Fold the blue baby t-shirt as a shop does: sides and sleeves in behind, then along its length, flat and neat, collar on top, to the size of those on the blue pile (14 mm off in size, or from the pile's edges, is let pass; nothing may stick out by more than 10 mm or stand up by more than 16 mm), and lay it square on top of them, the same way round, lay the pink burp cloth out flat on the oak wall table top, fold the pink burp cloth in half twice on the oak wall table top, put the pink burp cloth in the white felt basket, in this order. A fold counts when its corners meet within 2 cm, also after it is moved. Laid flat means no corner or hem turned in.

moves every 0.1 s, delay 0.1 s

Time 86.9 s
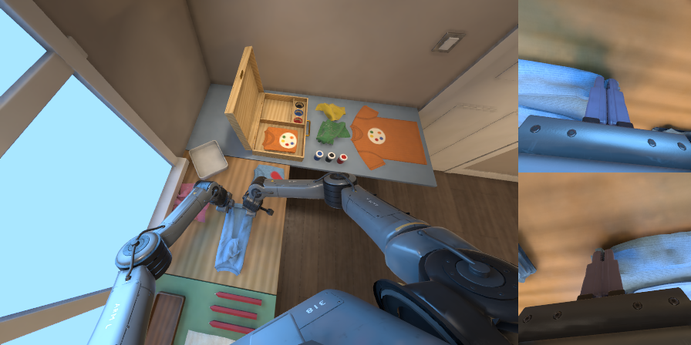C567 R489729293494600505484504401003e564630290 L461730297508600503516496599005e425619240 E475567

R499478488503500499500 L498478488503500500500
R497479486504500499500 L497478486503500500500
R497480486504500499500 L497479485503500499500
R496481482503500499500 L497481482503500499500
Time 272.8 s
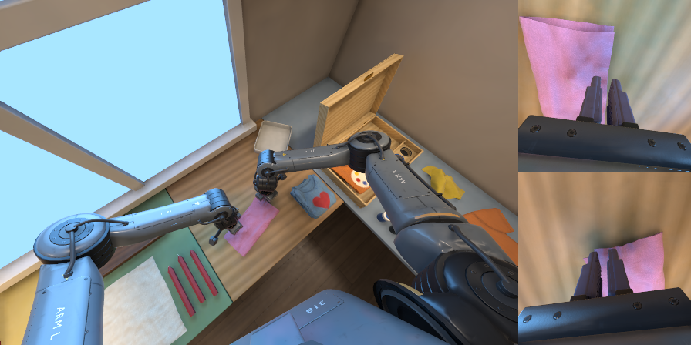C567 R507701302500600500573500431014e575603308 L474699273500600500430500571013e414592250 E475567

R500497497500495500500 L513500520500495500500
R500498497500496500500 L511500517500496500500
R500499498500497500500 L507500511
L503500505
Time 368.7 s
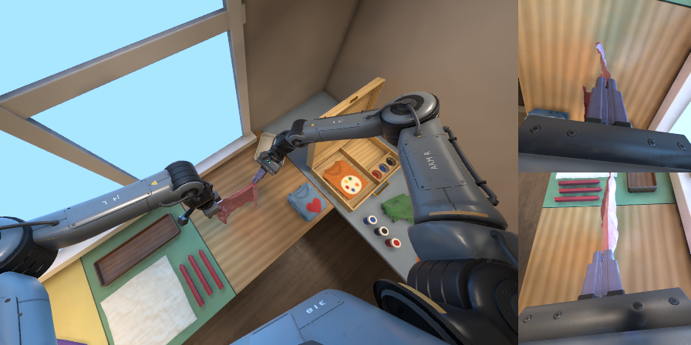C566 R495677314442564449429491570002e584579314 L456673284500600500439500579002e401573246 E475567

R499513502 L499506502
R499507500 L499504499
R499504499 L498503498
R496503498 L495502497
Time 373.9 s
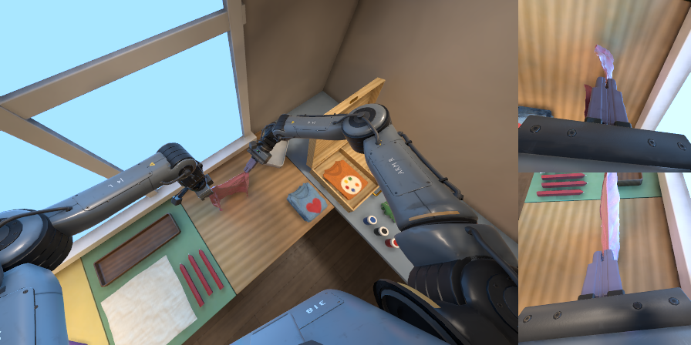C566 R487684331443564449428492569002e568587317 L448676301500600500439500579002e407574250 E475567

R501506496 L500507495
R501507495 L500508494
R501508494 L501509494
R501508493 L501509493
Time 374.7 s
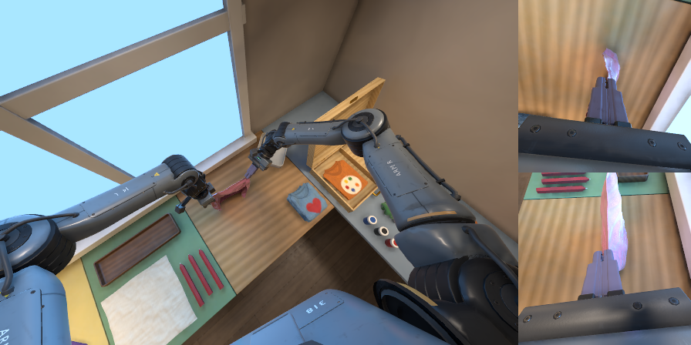C566 R487690326443564449429492569002e569590316 L449684296500600500439500579002e405579248 E475567

R502509485 L501511485
R503508485 L502511484
R503508484 L502511484
R502509484 L502512484
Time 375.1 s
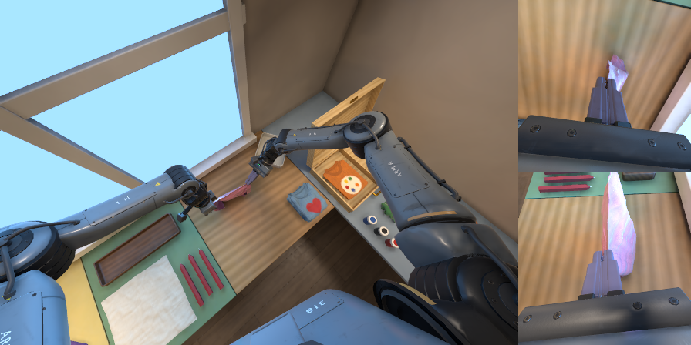C566 R488694319443564449429492570002e571592315 L450689289500600500439500579002e403582246 E475567

R502509484501500501500 L502512484501500500500
R502509484 L502511484e496504495
R503509484501500501500 L502511484501500501500
R502509485501500501500 L502511484
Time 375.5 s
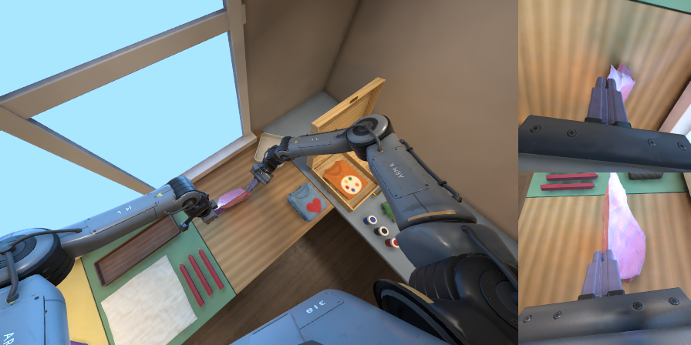C566 R489698312443564449429491569002e574594315 L451694282500600501439499579002e401585243 E475567

R503509484501500501500 L503511484501500501500
R502508485 L502510485
R502507486501500501500 L502509486
R502507487 L502508487501500501500
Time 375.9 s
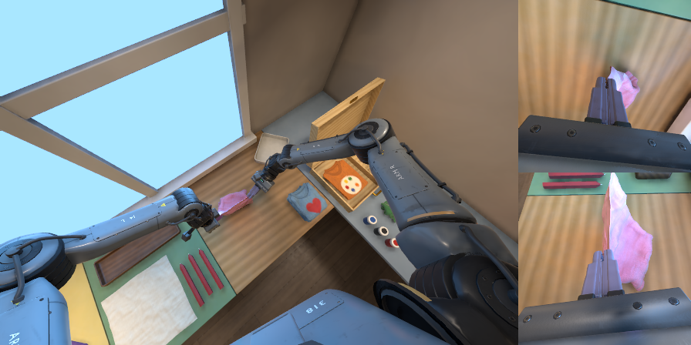C566 R490702305442564450429489569002e576597314 L452699275498600503438497579002e400588241 E475567

R503506488501500500500 L502508487
R502505489501500500500 L502507488
R501505491 L501506490501501500500
R501505492 L501505492
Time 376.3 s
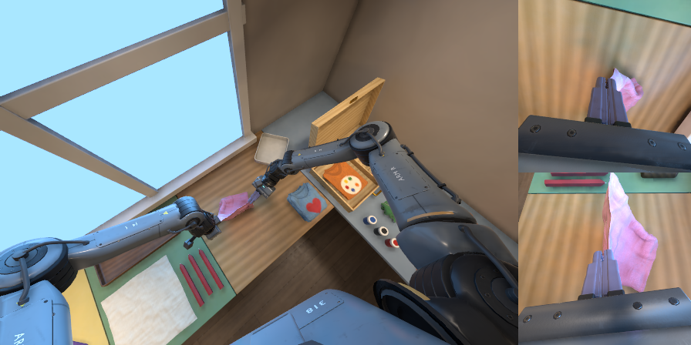C566 R491704300441565451429487569002e578598313 L453702269498600503438496579002e399591239 E475567

hold
R501500499501500501500
hold
R500500500500500500500 L500500500
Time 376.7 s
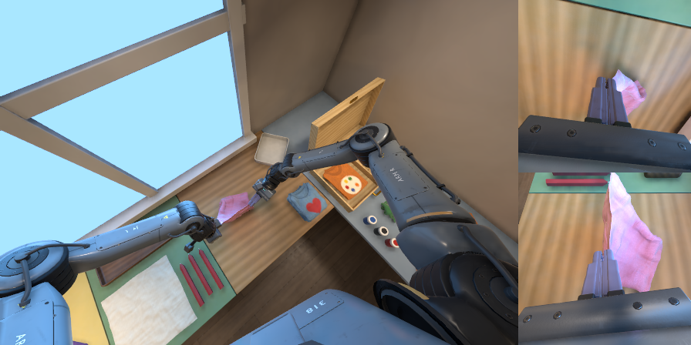C566 R491706297441564451429487569002e578599313 L453704267498600504439495579002e399592238 E475567

hold
R500500500
R503500500 L502500500
R505500501 L505500501500500501500
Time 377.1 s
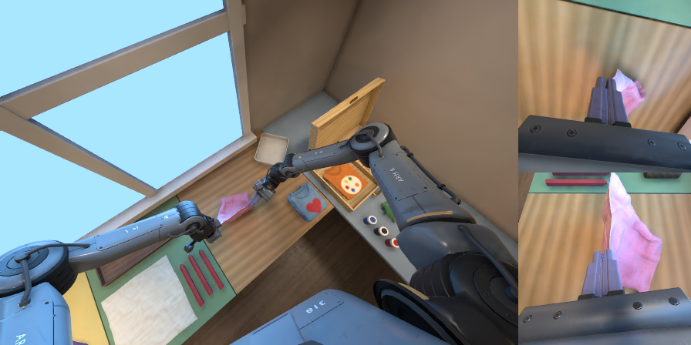C566 R492706297441564451429487569002e579599312 L453704267498600504439495579002e399592238 E475567

R507500501 L507500501
R509500501 L509500501
R510500500501500501500 L510500500501500500500e507500507
R511500499 L511500499
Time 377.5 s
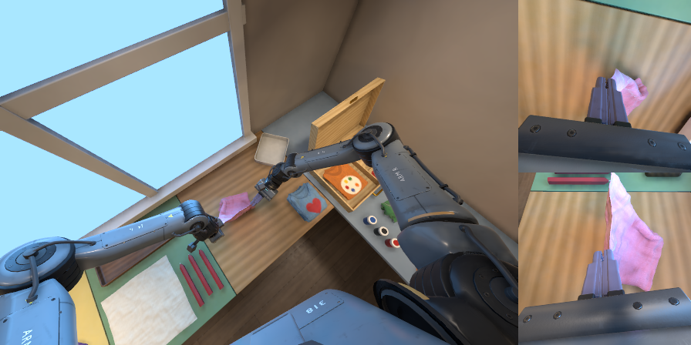C566 R495706298441564452429486569002e582598312 L456704268497600505439494579002e402593241 E475567

R513500498 L513500498
R514500498 L513500497500500501500
R515502497501500501500 L515502496501500501500
R516504495502500501500 L517504495502500501500
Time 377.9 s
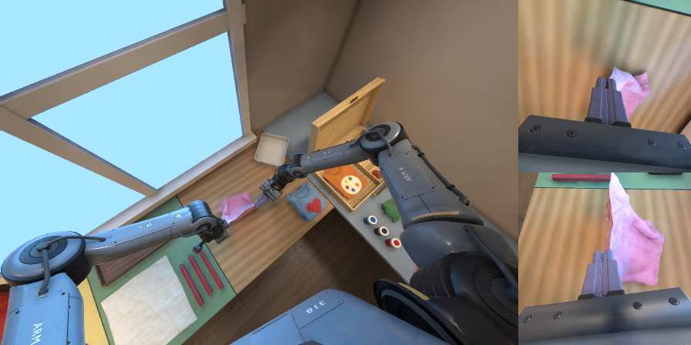C566 R501706297440564452429485569002e586597312 L462704267496600506439493579002e406594244 E475567

R518507493502500501500 L520508492502500501500
R520510493502500501500 L521511490502500502500
R519512490502500502500 L520513488502500502500
R516512489502500502500 L517513487502500501500
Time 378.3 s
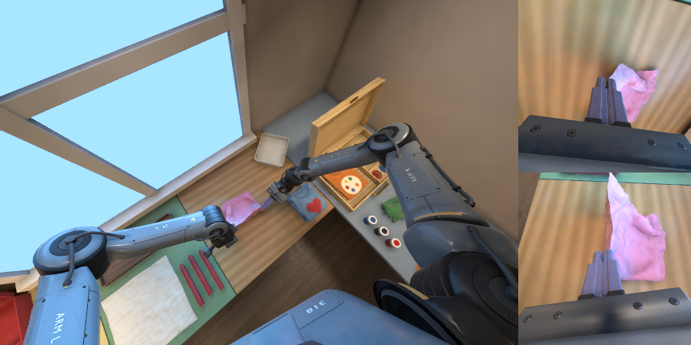C566 R509709294439565454429482568002e592598310 L471707263494599509439489578002e413600246 E475567

R513511487502500501500 L513512486502500501500
R510510487502500501500 L511511486502500502500e513511503
R510509487502500502500 L511510487502500502500
R510508488502500502500 L510509487
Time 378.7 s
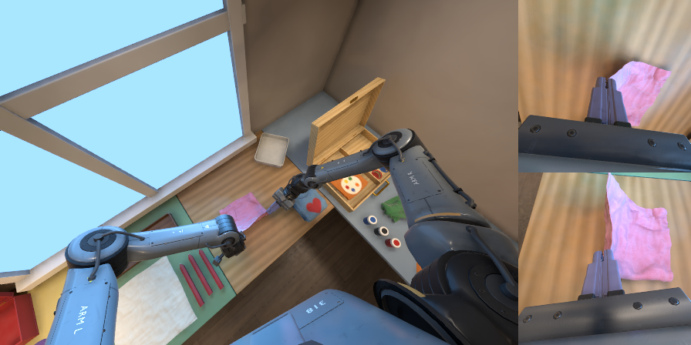C566 R514714288438564456430478568002e596601308 L477713257492599511439486578002e418606247 E475567

R508508489 L509508487501500501500
R507508489502500501500 L508508488502500502500
R507506490 L507507490
R507505491501501501500 L507506491501500501500
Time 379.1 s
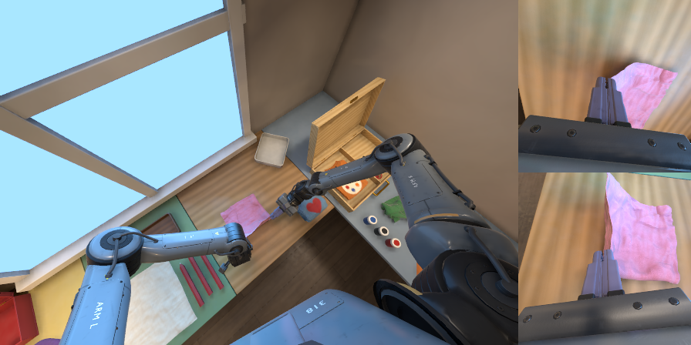C566 R516717281436564458431475567002e596603304 L479716250490599514440483578002e421610245 E475567

R505505493 L504505493502500501500
R504504494501500501500 L504504493
R502502496 L502502496
hold
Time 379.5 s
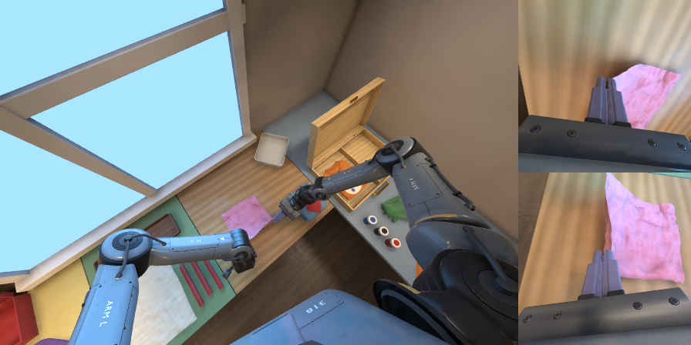C566 R518719278435564459431473568002e598604302 L481718247489598515440481578002e422613244 E475567

L500500501
hold
hold
L500500500
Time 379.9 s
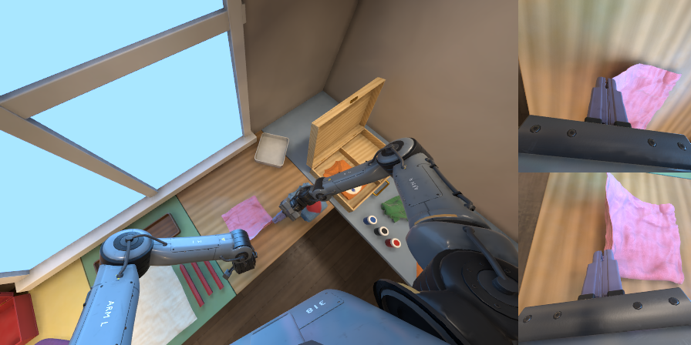C566 R518719278435564459431473568002e598604302 L481718247489598515440481578002e423613244 E475567

R499500500 L499500499
R497501498 L497500497
R495501496 L495500496
R494501495 L494500495
R494500495 L493499494e496496500
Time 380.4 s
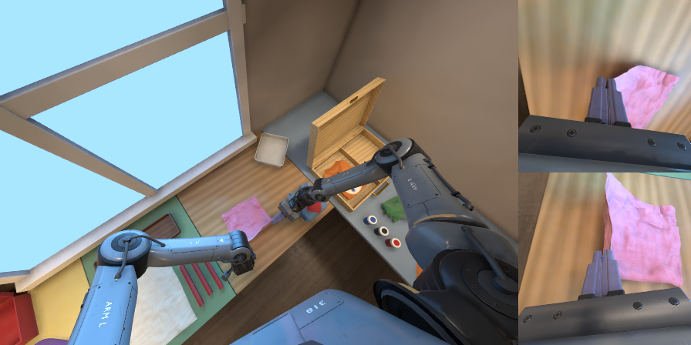C566 R516719276435564459431473568002e597605302 L479718245489598515440481578002e421612243 E475567

R493500494 L493499494
R492501493 L492499493
R491501493 L492499491e489503491
R491501492 L492499490e487505488
